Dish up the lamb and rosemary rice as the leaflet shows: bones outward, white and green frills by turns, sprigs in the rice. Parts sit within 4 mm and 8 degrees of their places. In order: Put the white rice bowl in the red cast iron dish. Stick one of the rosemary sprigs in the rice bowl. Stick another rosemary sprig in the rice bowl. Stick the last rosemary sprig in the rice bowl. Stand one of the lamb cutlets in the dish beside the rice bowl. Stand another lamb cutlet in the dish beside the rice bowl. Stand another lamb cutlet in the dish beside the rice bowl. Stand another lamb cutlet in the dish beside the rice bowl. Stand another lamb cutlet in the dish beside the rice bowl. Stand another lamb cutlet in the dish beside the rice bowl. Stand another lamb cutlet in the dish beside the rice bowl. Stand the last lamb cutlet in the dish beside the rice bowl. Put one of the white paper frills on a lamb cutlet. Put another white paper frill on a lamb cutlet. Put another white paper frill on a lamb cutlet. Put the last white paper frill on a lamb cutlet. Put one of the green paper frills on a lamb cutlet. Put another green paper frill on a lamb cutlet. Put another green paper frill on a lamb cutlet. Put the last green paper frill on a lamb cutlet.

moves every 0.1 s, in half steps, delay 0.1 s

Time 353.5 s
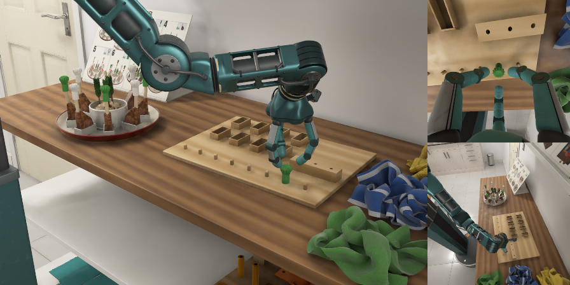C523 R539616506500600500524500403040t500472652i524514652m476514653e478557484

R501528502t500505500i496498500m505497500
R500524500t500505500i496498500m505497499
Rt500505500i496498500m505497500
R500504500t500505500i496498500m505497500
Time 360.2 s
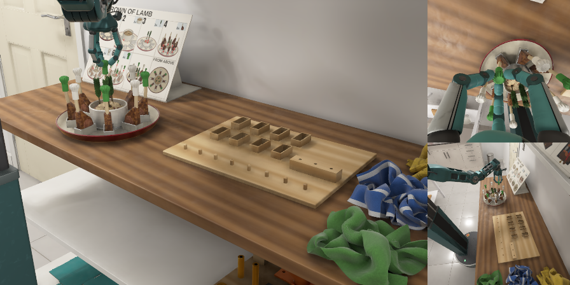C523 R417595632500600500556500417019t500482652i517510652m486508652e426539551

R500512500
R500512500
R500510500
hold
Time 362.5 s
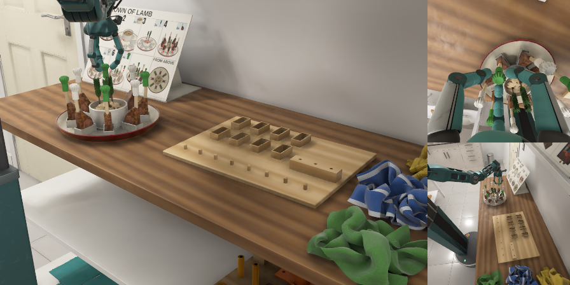C523 R417597632500600500556500417031t500476652i520512652m480512652e426539551

R484448491499496498500t500486500i513507500m487507500
R463448482497488499500t500484500i514508500m486508500
R429460467496476500500t500489500
R403476454493468498500
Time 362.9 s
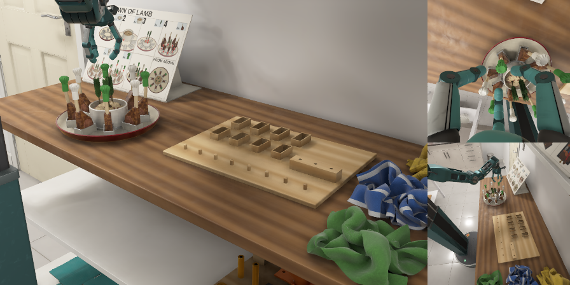C523 R414588631501600500559500419057t500462652i532518652m468518653e424540551

R381492443493460498500
R374500439496456500500
R370506436498454501500
R372508436501454502500
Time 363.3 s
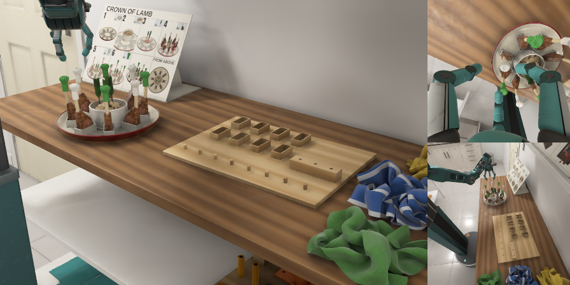C523 R391586620502600497578497438070t500457652i537521652m463521652e414543547

R380508439501458504500
R393508445503462503500
R420506458503470503500
R448504471501480504500
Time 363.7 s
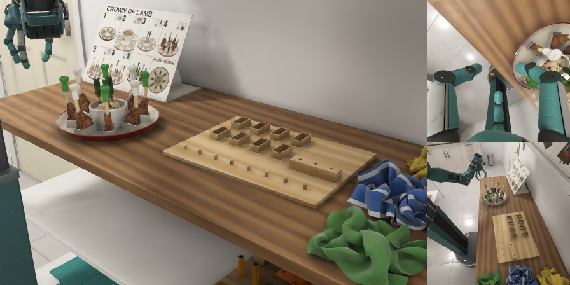C523 R367587608502600499593498464070t500457652i537522652m463522652e403547542

R475500486501490504500
R492500495
hold
hold
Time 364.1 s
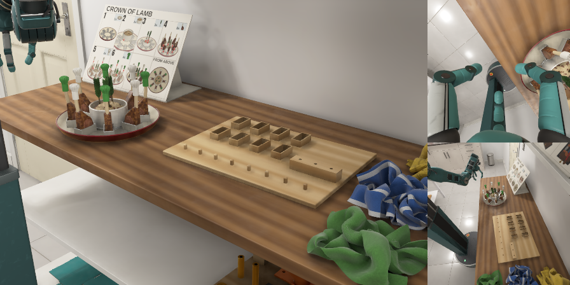C523 R359588604500600501596500473070t500457652i537522652m463522652e401548540

hold
hold
hold
hold
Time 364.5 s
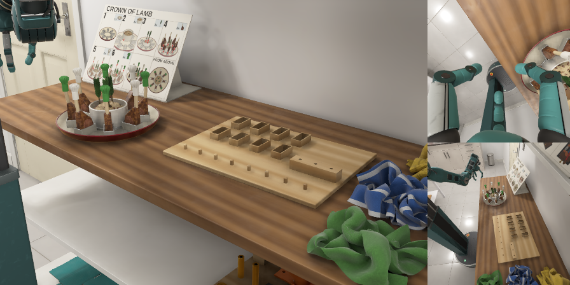C523 R359588604500600501596500473070t500457652i537522652m463522652e401548540

hold
hold
hold
hold
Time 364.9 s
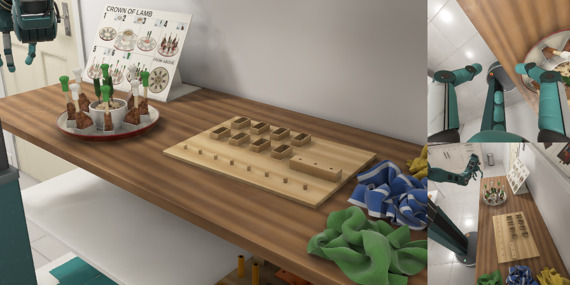C523 R359588604500600501596500473070t500457652i537522652m463522652e401548540

done
